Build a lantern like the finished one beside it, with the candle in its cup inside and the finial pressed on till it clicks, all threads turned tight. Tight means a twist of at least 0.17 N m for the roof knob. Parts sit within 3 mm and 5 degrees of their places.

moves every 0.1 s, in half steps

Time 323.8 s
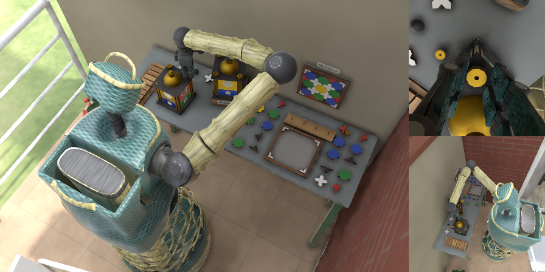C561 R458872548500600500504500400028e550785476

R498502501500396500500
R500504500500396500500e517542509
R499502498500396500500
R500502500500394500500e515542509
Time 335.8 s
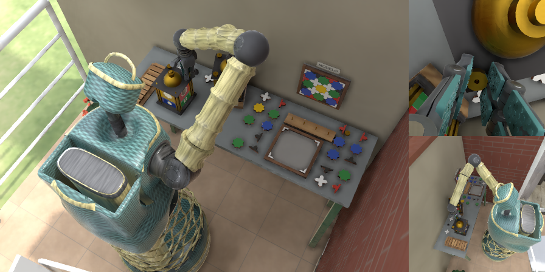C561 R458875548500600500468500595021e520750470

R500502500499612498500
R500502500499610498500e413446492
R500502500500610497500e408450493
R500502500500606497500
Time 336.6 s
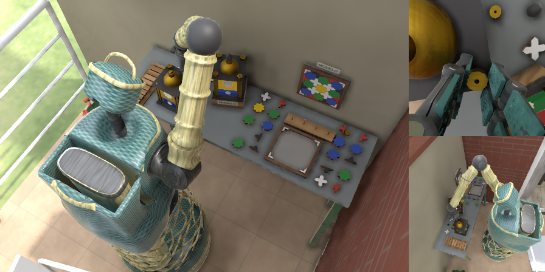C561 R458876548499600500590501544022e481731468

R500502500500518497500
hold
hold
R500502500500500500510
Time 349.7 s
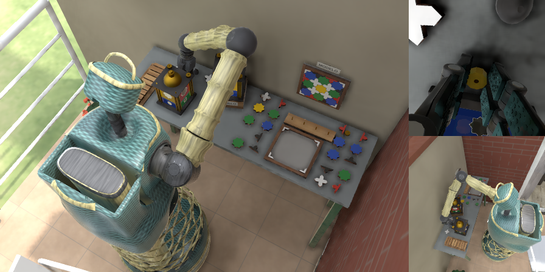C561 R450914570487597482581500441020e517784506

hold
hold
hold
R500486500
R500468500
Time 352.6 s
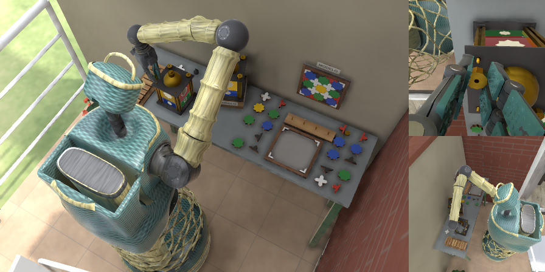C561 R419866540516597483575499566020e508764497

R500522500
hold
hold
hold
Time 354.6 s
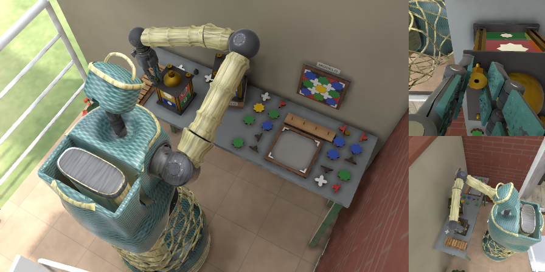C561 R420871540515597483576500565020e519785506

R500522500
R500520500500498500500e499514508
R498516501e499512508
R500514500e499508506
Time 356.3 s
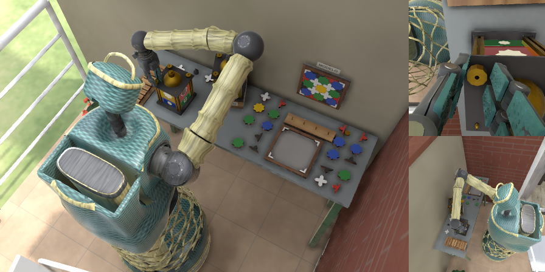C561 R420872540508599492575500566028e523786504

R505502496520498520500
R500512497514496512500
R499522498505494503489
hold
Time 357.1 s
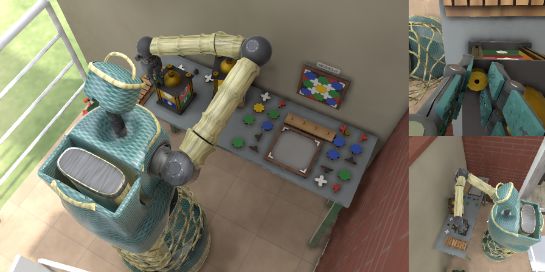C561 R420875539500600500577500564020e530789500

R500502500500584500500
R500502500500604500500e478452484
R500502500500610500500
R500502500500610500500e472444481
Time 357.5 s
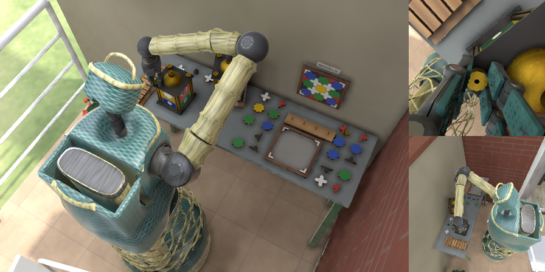C561 R420875539500600500600500493020e526780497

R500502500500612500500
R500502500500612500500e463440478
R500502500499612498500
R500502500499612498500e456438476
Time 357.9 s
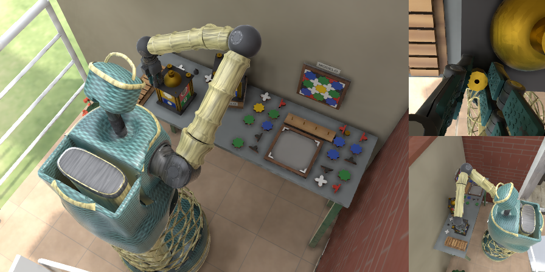C561 R420875539500600500562500421020e518767492

R502502499500610500500
R502502499500610500500e445436472
R502502499499610498500
R502502499499612498500e428436470
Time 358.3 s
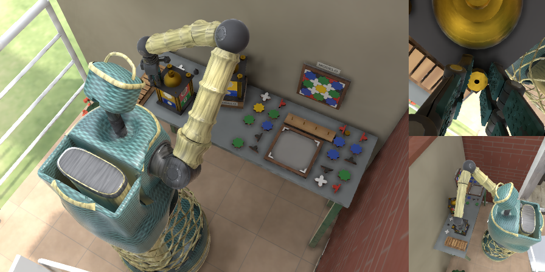C561 R420875539499600500484500401020e507753486

R502502499500612497500
R502502499500612497500e416440467
R502502499499610498500
R502502499499610498500
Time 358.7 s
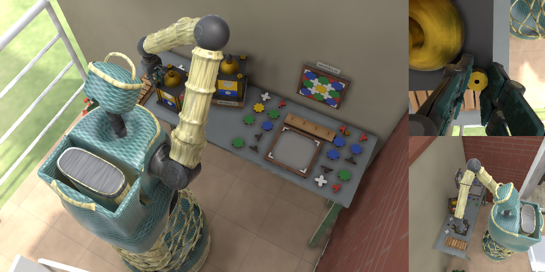C561 R420875539499600500416499446020e491741479

R502502499499612498500
R502502499500612497500e396456464
R502502499500610497500
R502502499499610498500
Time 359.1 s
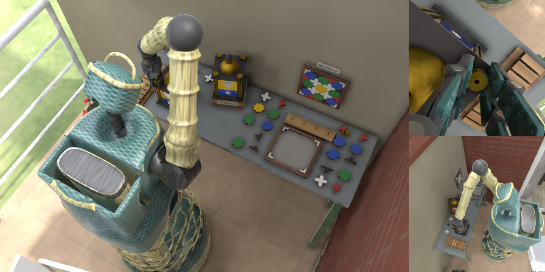C561 R420875539499600500403499526020e470731471

R502502499499610498500
R502502499499612498500e393482467
R502502499500606497500
R502502499500568497500
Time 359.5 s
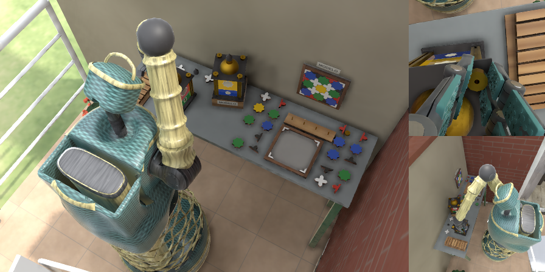C561 R420875539499600500444499583020e449727465

R502502499499526498500
hold
R502502499499500498500
hold
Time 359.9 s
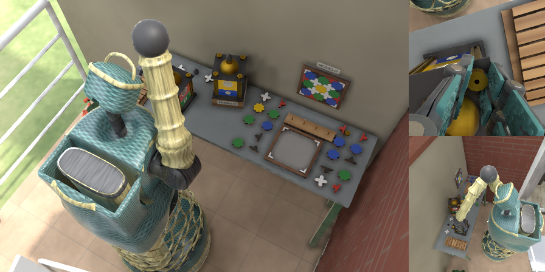C561 R420875539500600500454500589020e445727464

R502502499499498498510
R502502499500498500508
hold
hold
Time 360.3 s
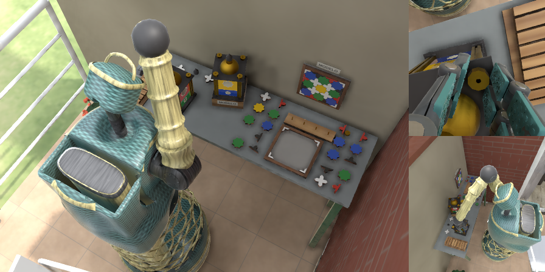C561 R420875539500600500454500589028e445727464

R497500500499494498500
R498492501499458498500e543500507
R500482500500416500500
R503486500500394500500
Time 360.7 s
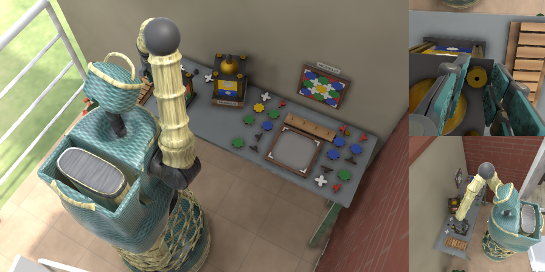C561 R420872539500600500422500562028e454727465

R502496499500390500500
R497502500498390501500e607528536
R498502501498388501500
R501502502500390500500e602540540
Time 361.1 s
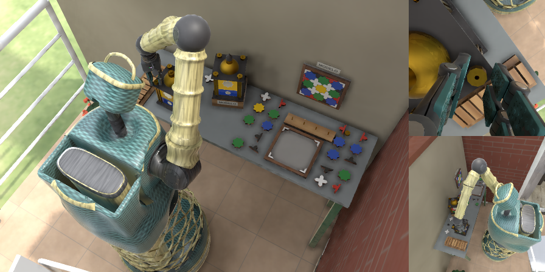C561 R420872539500600500401500484028e476732471

R500502500500390500500
R497504500500390500500
R498504501500390500500e590558537
R500502500500390500500
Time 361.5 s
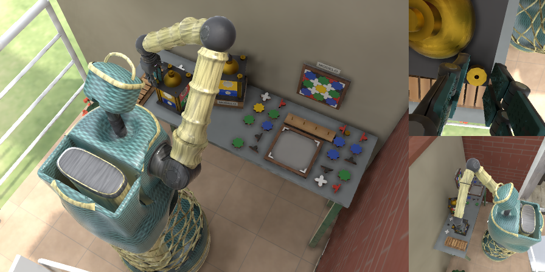C561 R420872540500600500445500416028e496743480

R502502499500390500500
R499502498500390500500e571564536
R497502500500390500500
R500502500500390500500e559568533
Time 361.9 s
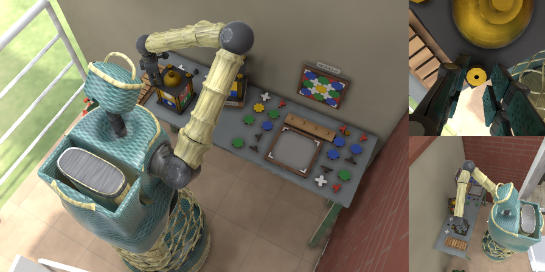C561 R420872539500600500524500403028e512757487

R500502500500390500500
R500504500500388500500e546566530
R498502501500390500500
R500502500499390498500e538564526
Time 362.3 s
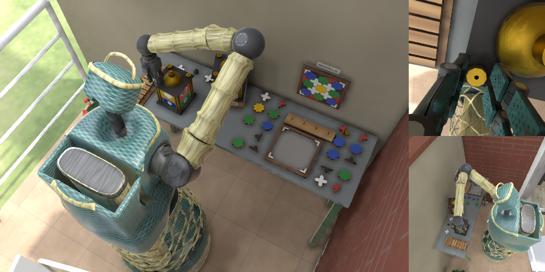C561 R420872540500600500588500453028e522770493

R500502500499388498500
R500504500500390500500e530562522
R500504500500390500500
R499514498500388500500e523560523
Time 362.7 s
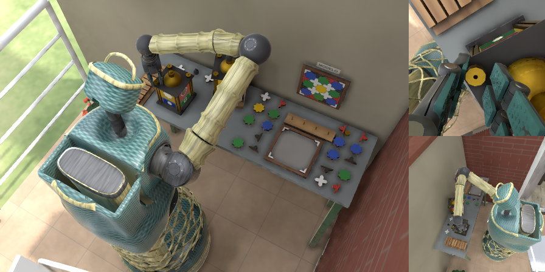C561 R420872539500600500594499533028e529783498

R497522500500394500489e517562525
R498520501500430500500e511542517
R500508500e504516505
hold
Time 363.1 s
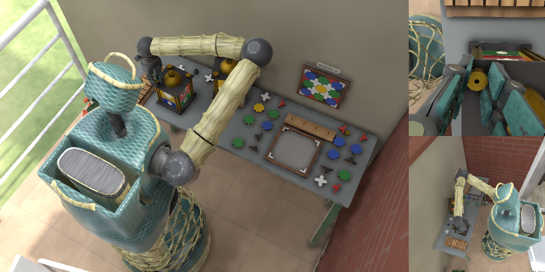C561 R420875539500600500573500569021e531792501

R500504500500506500500
R500504500500540500495
R500504500500582500500e484460490
R500504500499604498500
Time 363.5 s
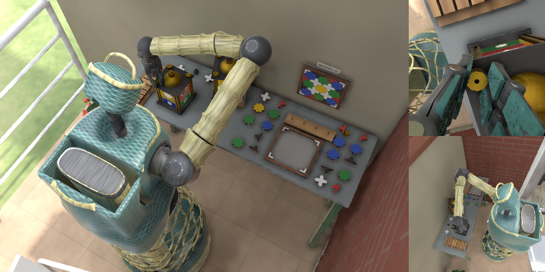C561 R420875539500600500594500535021e530788500

R500504500499608498500e478448484
R500504500500610500500
R500504500500612500500e472444481
R500504500500614500500e467442480
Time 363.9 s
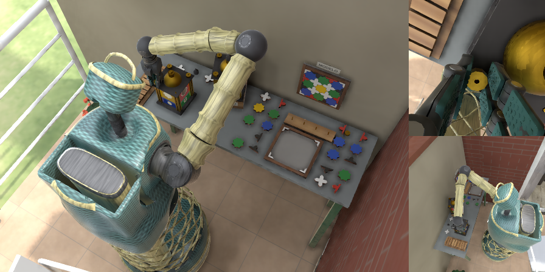C561 R420875539500600500590500456021e525777496

R500504500499614498500e463440478
R500504500500612497500
R500504500500612497500e453436476
R502504499502612499500
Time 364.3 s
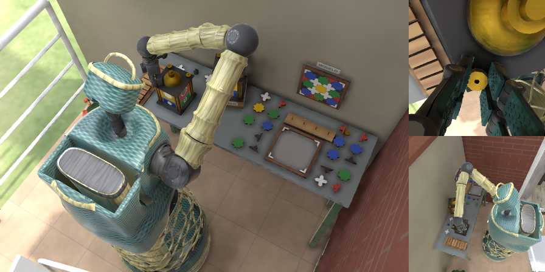C561 R420875539500600500527500404021e516764491

R502504499500610500500
R500502500499612498500e437434471
R500502500499612498500
R500502500499612498500e421436468
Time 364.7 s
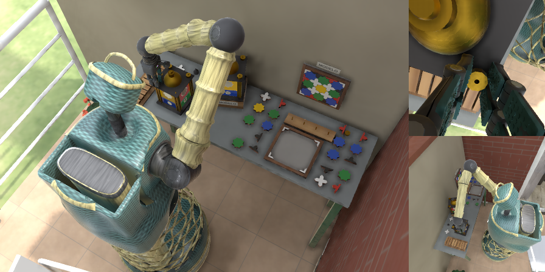C561 R420875539499600500447500415020e503750484

R502502499500612497500
R502502499500614497500e410442463
R502502499500612497500
R502502499499610498500
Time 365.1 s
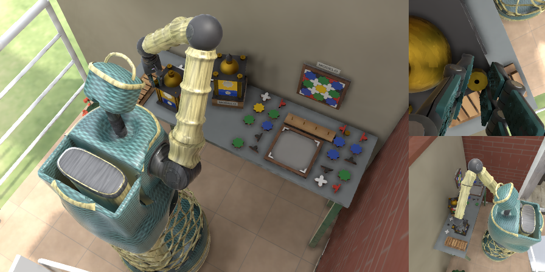C561 R420875539499600500401499483020e485738477

R502502499499612498500
R502502499500612497500e393462464
R502502499500612497500
R502502499500612497500
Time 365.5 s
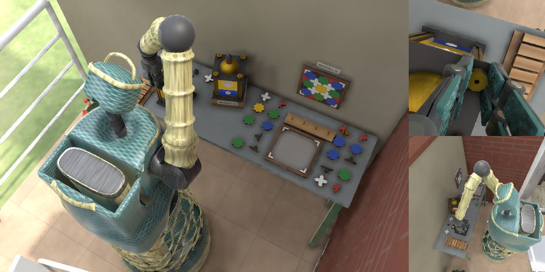C561 R420875539499600500422499562020e464730470

R502502499500610497500e391482468
R502502499500580497500
R502502499500534497500
hold
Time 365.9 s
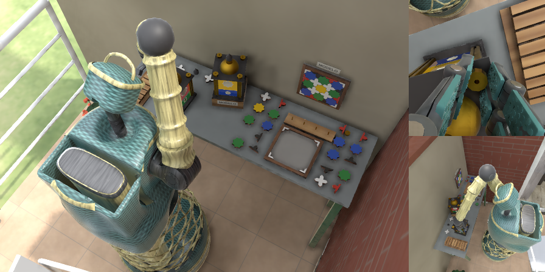C561 R420875539500600501458499591020e449727465

hold
R502502499499500498510
R502502499499500498508
R500502500
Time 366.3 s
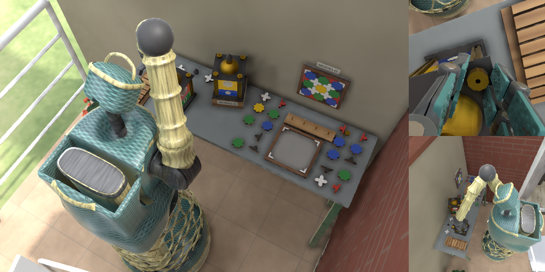C561 R420875539500600500458500591028e448727465

R498502501500498500500
R500498500500484500500
R500488500500444500500
R499482498500406500500
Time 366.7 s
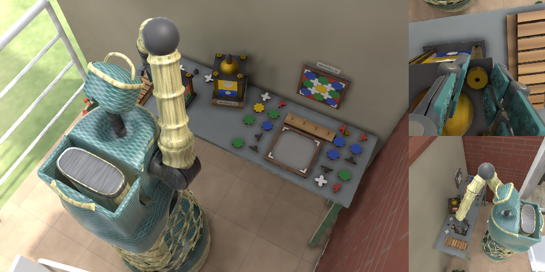C561 R420874539500600500442500582028e453727465

R500490500500390500500e609518526
R500498500498388501500
R500502503498390501500
R500502500500388500500
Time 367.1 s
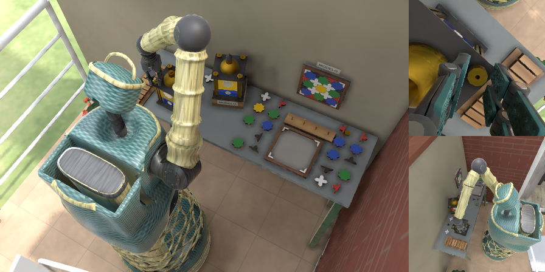C561 R420872540500600500400500502028e476733472

R499502498500390500500e595546537
R499502498500390500500
R501504502500390500500e591558538
R500504500500388500500
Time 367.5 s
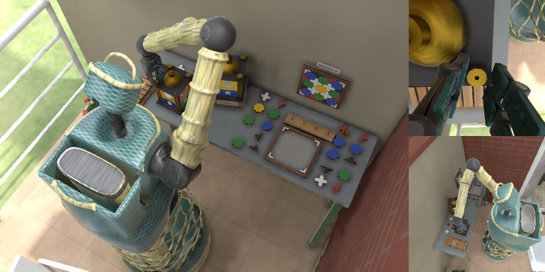C561 R420872539500600500432500427028e496743479

R500502500500388500500e578564538
R500502500500390500500
R498502501500390500500e565566535
R497502500500388500500
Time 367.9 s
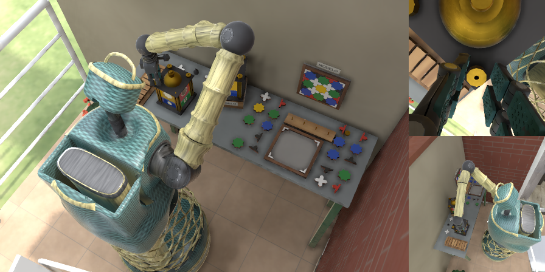C561 R420872539500600500508500400028e512757487

R500502500500388500500e553568529
R499504498500388500500
R500504500500390500500e541564526
R500502500500390500500
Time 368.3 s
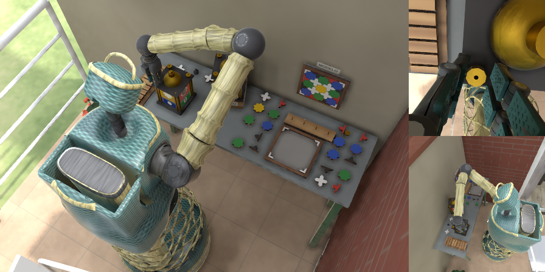C561 R420872539500600500579500439028e522771493

R500502500500388500500e531562524
R499502498499388498500e530562525
R500502500500390500500
R498506501500394500500e520554520
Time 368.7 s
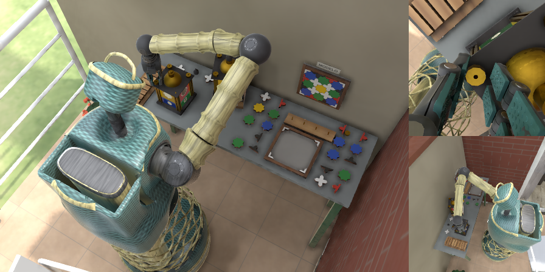C561 R420872540500600500598500517028e529784498

R497514500500394500500
R498522501500402500489e514558522
R500518500500438500500e507538515
Re502514506
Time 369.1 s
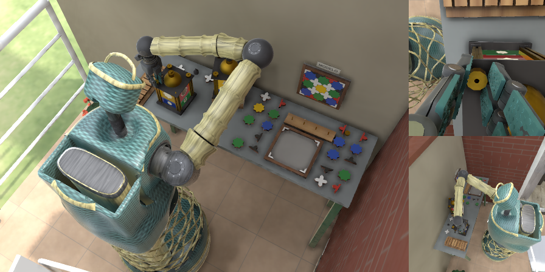C561 R420875539500600500573500568022e532794501

hold
R502508499500508500500
R502506499500544500494e494482495
R502506499499584498500
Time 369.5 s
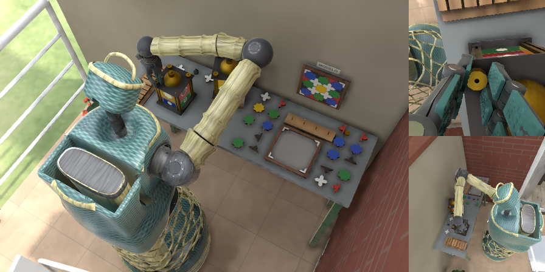C561 R420875539500600500581500558022e532793501

R502506499499604498500e477452487
R502506499499608498500
R502506499500610500500e476448483
R502506499500612500500e474446483
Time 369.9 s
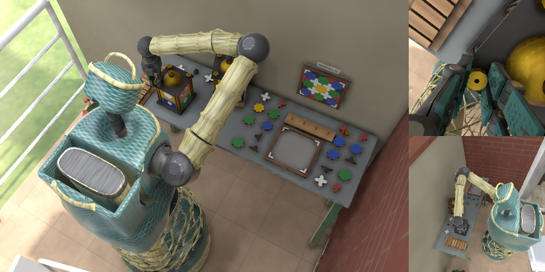C561 R420875539500600500597500475021e527782498

R502506499499614498500e468444482
R502506499499614498500
R502506499499614498500e460438478
R499506498500616497500e456438479
